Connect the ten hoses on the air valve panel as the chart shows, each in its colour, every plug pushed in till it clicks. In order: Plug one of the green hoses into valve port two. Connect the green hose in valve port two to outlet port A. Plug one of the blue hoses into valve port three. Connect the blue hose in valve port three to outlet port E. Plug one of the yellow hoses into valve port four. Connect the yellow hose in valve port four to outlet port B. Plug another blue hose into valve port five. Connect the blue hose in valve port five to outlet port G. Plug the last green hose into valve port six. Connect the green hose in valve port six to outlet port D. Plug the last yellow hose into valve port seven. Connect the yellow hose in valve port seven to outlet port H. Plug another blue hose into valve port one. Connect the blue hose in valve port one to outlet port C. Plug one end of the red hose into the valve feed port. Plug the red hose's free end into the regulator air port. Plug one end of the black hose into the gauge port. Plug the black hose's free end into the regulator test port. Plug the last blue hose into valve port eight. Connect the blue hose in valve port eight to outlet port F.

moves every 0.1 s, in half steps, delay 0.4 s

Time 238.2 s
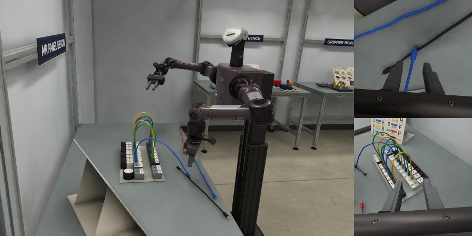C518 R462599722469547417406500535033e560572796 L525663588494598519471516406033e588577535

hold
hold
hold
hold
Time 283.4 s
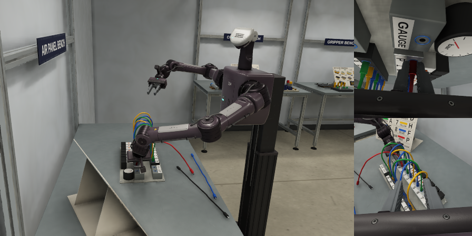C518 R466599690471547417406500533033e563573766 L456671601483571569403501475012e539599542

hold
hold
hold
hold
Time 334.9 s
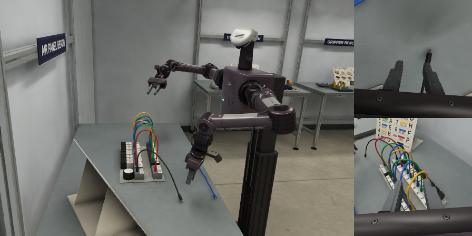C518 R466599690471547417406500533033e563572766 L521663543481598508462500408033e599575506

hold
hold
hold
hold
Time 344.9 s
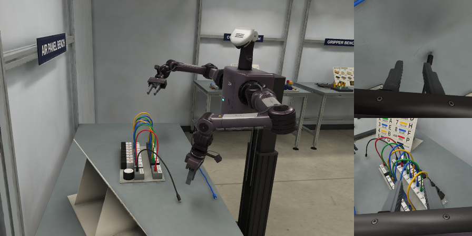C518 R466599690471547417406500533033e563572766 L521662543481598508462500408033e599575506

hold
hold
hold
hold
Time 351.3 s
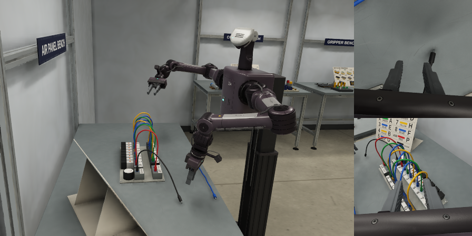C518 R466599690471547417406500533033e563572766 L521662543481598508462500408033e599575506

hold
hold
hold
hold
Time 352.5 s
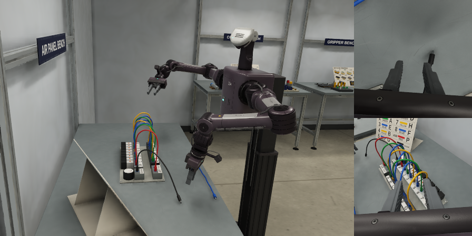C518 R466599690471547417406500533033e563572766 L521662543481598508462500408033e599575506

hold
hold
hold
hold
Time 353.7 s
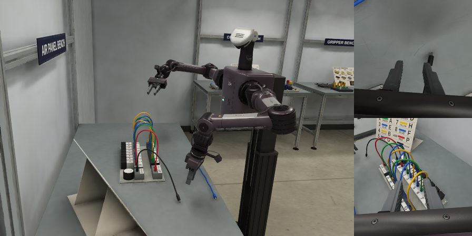C518 R466599690471547417406500533033e563572766 L521662543481598508462500408033e599575506

hold
hold
hold
hold
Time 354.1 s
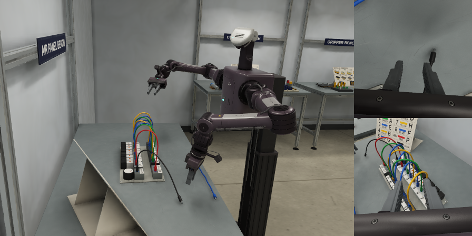C518 R466599690471547417406500533033e563572766 L521662543481598508462500408033e599575506

L500500500
L491502490497510499500
L479508481496520495500
L471516475496528493500
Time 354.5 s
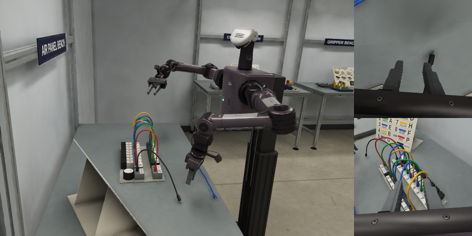C518 R466599690471547417406500533033e563572766 L521662543481598508462500408033e599575506

L469524474496530493500
L471532475496526493500
L478538482496522495500e452510507
L485538492497514497500e466510506
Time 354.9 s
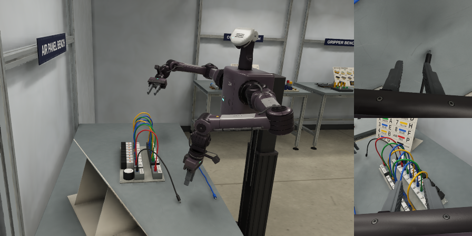C518 R466599690471547417406500533033e563572766 L518664541484598508452500412033e593577506

L491532497498506501500e475510506
L500528500e487510504
L500520500
L500516500
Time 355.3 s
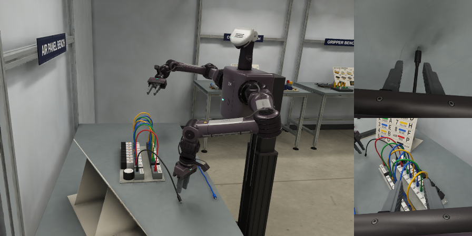C518 R466599690471547417406500533033e563572766 L511672536490599508436500423033e584580508

L500512500
L501508502
L501504502
L502502499
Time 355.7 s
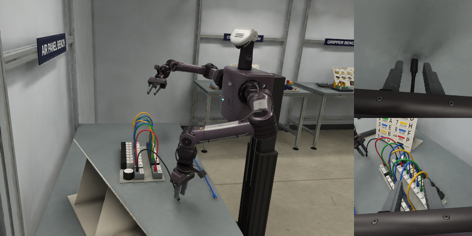C518 R466599690471547417406500533033e563572766 L510678536490599508435500424033e582582508

hold
hold
L502498499500500500467
hold
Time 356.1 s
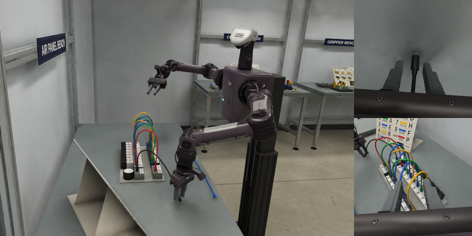C518 R466599690471547417406500533033e563572766 L510679536490599508435500424033e582582508

hold
hold
hold
hold
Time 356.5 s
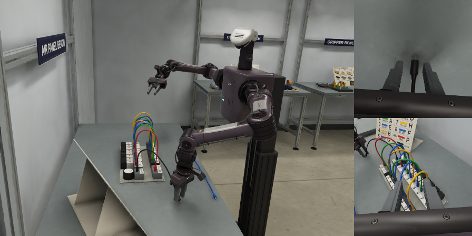C518 R466599690471547417406500533033e563572766 L510680536490599508435500424033e582582508

hold
hold
hold
hold
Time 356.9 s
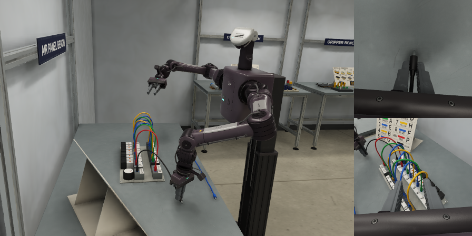C518 R466599690471547417406500533033e563572766 L510680536490599508435500424012e582582508

L501500502
hold
hold
L503498501500500500500
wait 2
L499484509
L496470522
L491476545499496503500
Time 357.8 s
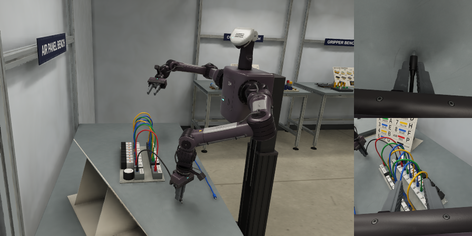C518 R466599690471547417406500533033e563572766 L510680536491599508435500424012e581582508

L486490567499490504500
L483496581498482507500
L481496588498476513500
L478494589499470523500
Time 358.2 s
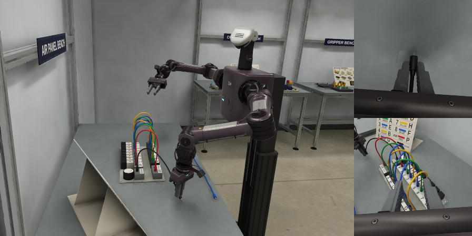C518 R466599690471547417406500533033e563572766 L509676540490599507436499423012e580582509

L475490587499468530500e467516515
L474484586502466533500
L470478585503466537500
L467474582506466538500
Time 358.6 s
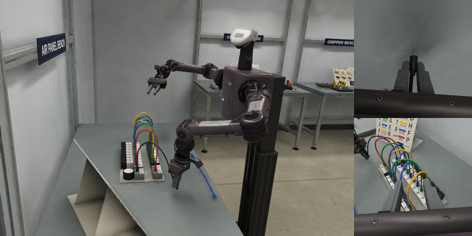C518 R466599690471547417406500533033e563572766 L504675558481598504449493415012e573587511

L460468580510464539500
L452466574514464539500
L447466565516464539500e453530544
L442470550517468533500
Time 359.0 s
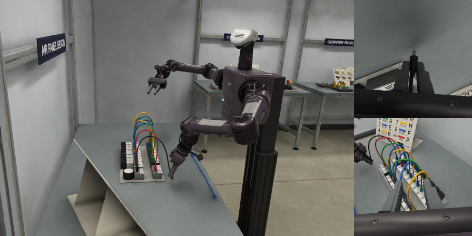C518 R466599690471547417406500533033e563572766 L498671577456590497476485404012e564592516

L444478534518474524500
L459496517512486513500
L474506504506496505500
L487506500
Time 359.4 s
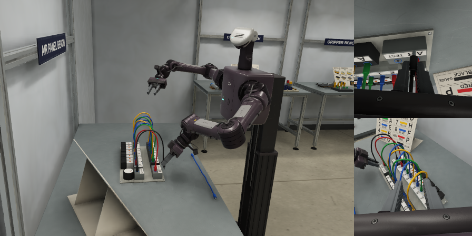C518 R466599690471547417406500533033e563572766 L484663594433573489510494401011e554599526

hold
hold
hold
hold
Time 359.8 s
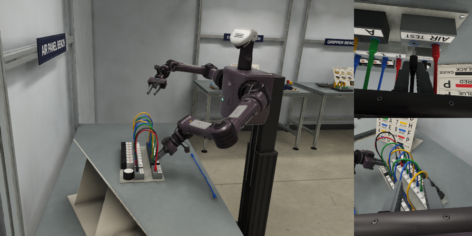C518 R466599690471547417406500533033e563573766 L477664597429570489517501401011e552600528

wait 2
L503502497
L503506497497498499500
L504508499
L504508501
L504508499
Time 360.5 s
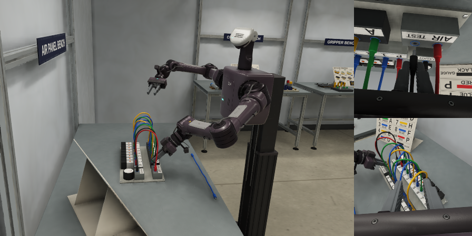C518 R466599690471547417406500533033e563573766 L477664597429570489517501401011e552599528

L503508497
L503508497
L501508497
L502508499
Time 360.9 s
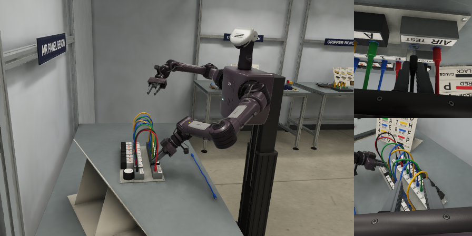C518 R466599690471547417406500533033e563573766 L478666597430570487518500402011e551600529

L504510499
L502512499
L502514499
L503514497e491492505
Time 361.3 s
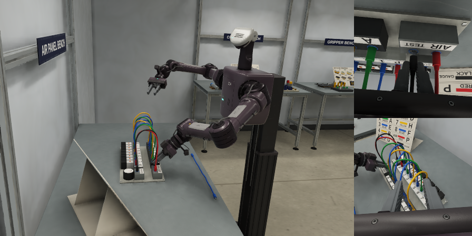C518 R466599690471547417406500533033e563572766 L478668597430570487517500402011e551600529

L503516497
L503520497
L503520497
L503520497
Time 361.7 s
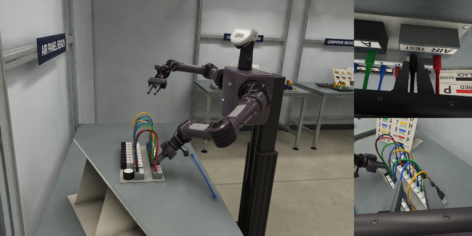C518 R466599690471547417406500533033e563572766 L478669597429570487518500402012e550598529

L503524497
hold
L503520497
L503514497
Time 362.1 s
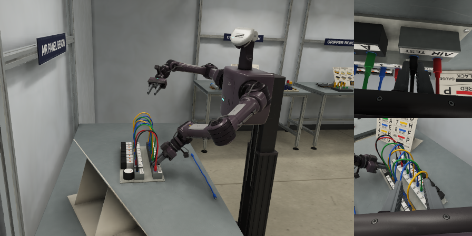C518 R466599690471547417406500533033e563572766 L478670597429569487518500402011e549598529

L503510497
L503506497
hold
hold
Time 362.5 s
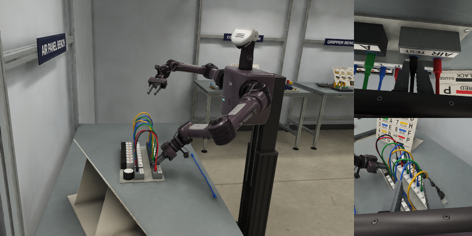C518 R466599690471547417406500533033e563572766 L478670597429569487518500402011e549598529

R514506479 L504502499
R523516461 L503496497499500498514
R518512471 L503496497500500500513
hold
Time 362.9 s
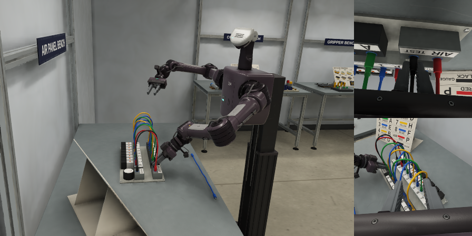C518 R466599690471547417406500533033e563573766 L478670597429570487518500402011e550598529

hold
R504498499
L504498499
R506502492 L504498499
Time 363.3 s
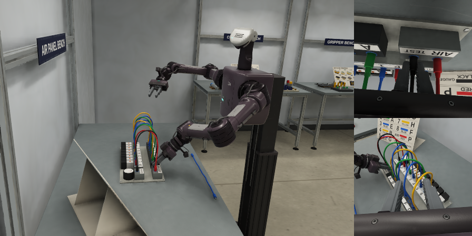C518 R469602685471547417406500533033e565573766 L478670597430570488517500402011e550599529

R520514462504498499500 L511488501
R535528432505496496500 L522476504
R544536413506494494500 L537462505
R549540403510492493500 L547450502e528536502
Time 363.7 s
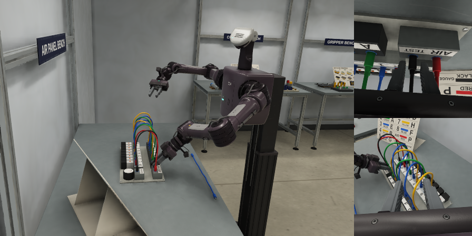C518 R469601685471547417406500533033e565573766 L478670597430570487518500402024e550599529

R551542402510490493500 L546452486497502499500
R550542405510490493500 L540458467493508498500
R550544407510490493500 L527466458482528495500
R552544406510490493500e423484470 L515472455470548493500
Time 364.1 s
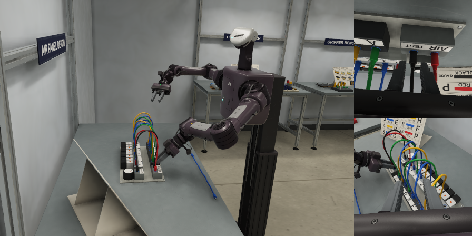C518 R476608670476552418405502530033e560572765 L484663598430570488517500402024e555604528

R555544407510488493500 L508474458468558491500
R556544411510488493500 L506476460468560493500
R558546412508488493500 L503474463470560497500
R561544414507488496488 L500472466469562501500
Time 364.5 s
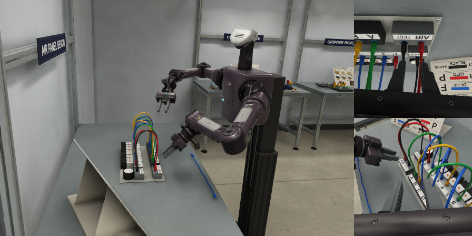C518 R487619649485560421403506522033e545569760 L491655591430571491502490401024e563596519

R562544416507488496500e420502431 L498472467470562503500
R562546416506486498500e422504420 L498470467468560506500
R562546418504486499500 L496468468469560510500
R563546419504488499500 L495470470470560511509
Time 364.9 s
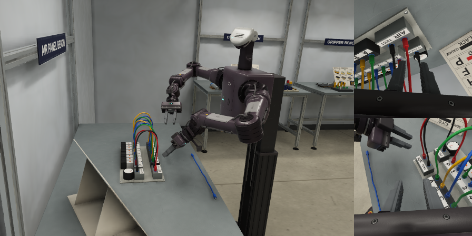C518 R500629628496566425401510513033e527568748 L491649582432573506458467415024e577583510

R565546421503488501500 L495468472471560513500
R565544421501488504500 L495466472471560515500
R565544421499488504500e464532400 L496464474471560520500
R565544421499490504500 L496466474472558524500
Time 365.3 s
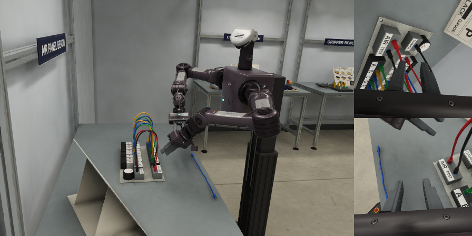C518 R513639609505569428401512504021e511571729 L490643575434573520429448453024e589577507

R563544421498490507500 L496464474472556525500
R561544422498490507500 L497462476473556527500
R561544422498492507500 L497462478472556530500
R560544423496492508500 L497462478472554532500
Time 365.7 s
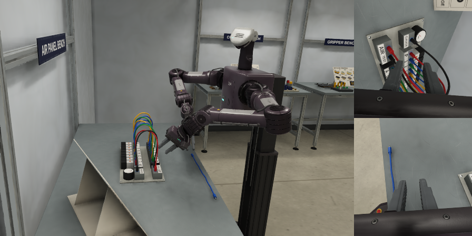C518 R528650591511570429401509495021e503579707 L489636569437570534426433501033e597574506

R551540428494496508500 L497462478473552536500
R542536439496498508500 L499462477474550537500
R529532457497500505500 L501460477472548538500
R514526472 L502460479473548540500
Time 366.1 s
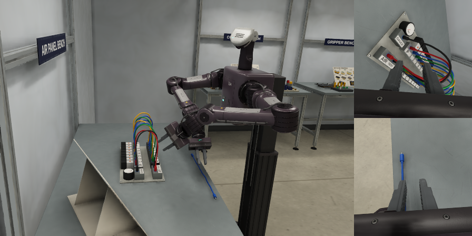C518 R543661570512569429401504486021e503589685 L488627562440564548457424548033e602573506

R505512488 L504460480473548542500
R500502500 L505460477474546544500
L507460477473542546500
L509458476473540546500
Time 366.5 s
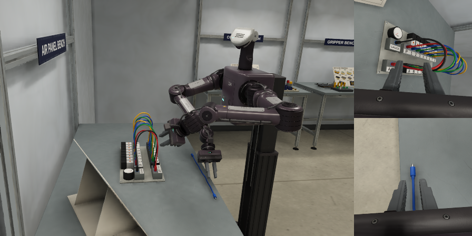C518 R550668560510568428401500486021e508596673 L488619556442558556496428570033e604572506

L512458477469538548500
L514460477467534548500
L516464478468530544500
L515468481472524536500
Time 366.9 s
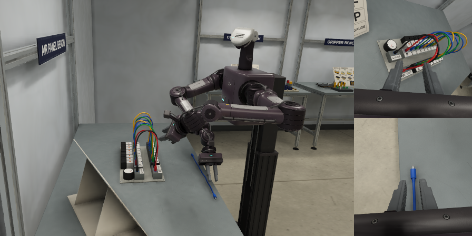C518 R550669559510568428401500486021e508596672 L489611551444551565543451576033e607571507

L514474485482514522500
L513478489491508511500
L509488495495504506500
hold
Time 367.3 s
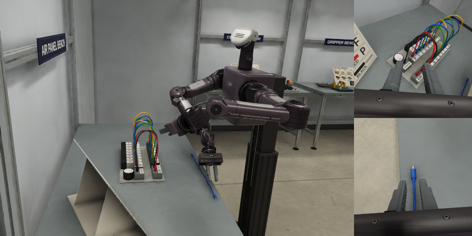C518 R550669559510568428401500486021e508596672 L492603545443548567572489569033e611570507

L503498503
hold
hold
hold
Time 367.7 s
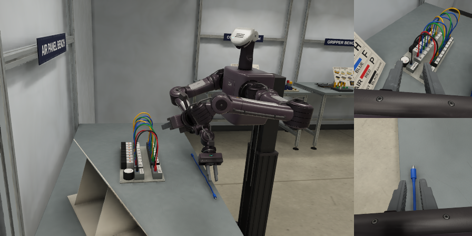C518 R550669559510568428401500486021e508596672 L493599543443547567576500565033e612569508

L502498506
R503500503
hold
R501498504
L503498503
hold
R503506497
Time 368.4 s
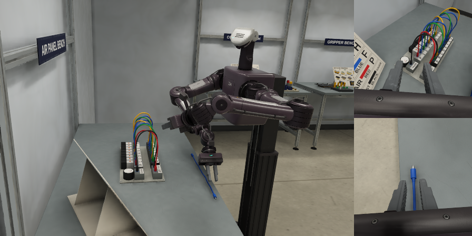C518 R550669559510568428401500486021e508596672 L494599543443547567576500565033e612569508

R505518488500502500500
R505528482500504500500
R505532475
R505530475500502500500
R504526480
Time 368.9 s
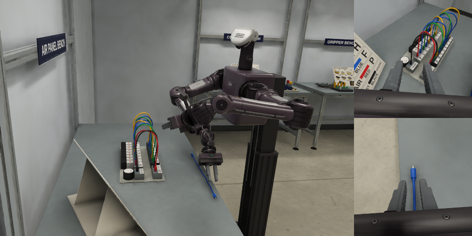C518 R550671558510568428401500486021e509597671 L494599543443547567576500565033e612569508

R503520482
R503514484
R503512489
R504508492
